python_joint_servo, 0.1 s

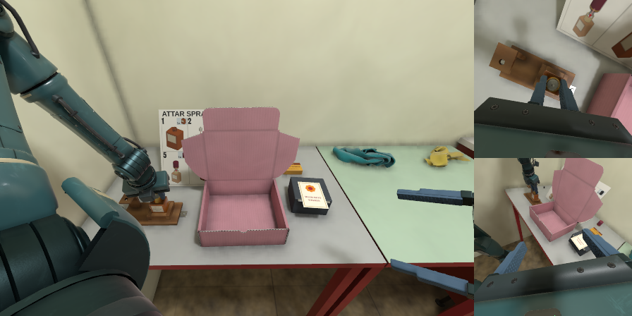R joints 31 28 -13 121 -90 85 -55, 404 -69 281, 9 89 -45, 92 10 39, 110. L joints 158 49 145 127 42 -26 -55, 303 499 92, 26 28 -92, 73 -68 0, 25. Torso joints 462. Base. Head 34 36. Camera 101 49 555, 66 46 -59, 57 -82 0
right.servo_j([0.540, 0.491, -0.224, 2.110, -1.574, 1.489, -0.961])
right.gripper.move(0.110)
left.servo_j([2.759, 0.854, 2.535, 2.217, 0.739, -0.447, -0.952])
left.gripper.move(0.025)
torso.move(0.462)
base.move(0.000, 0.000, 0.000)
head.move(0.602, 0.636)

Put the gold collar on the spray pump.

left.gripper.move(0.036)
